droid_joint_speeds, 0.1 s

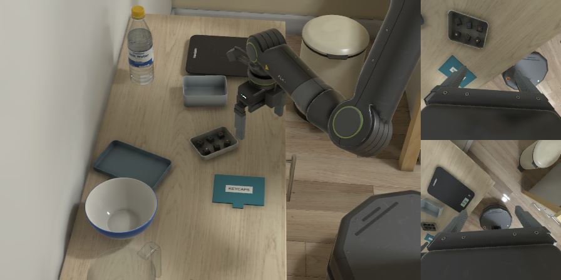R joints 56 -18 63 -5 -116 24, 599 26 278, 0 0 -100, 0 -100 0, 110. L joints -16 43 113 41 -91 12, 298 427 95, 0 0 -100, 0 -100 0, 110. Torso joints 793. Camera -496 1286 1172, 53 -48 -70, -65 -76 2

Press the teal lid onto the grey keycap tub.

[-0.01, 0.00, 0.01, -0.01, 0.00, 0.00, 0.00, -0.11, 0.16, -0.06, 0.14, 0.19, 0.28, 0.00, 0.000]
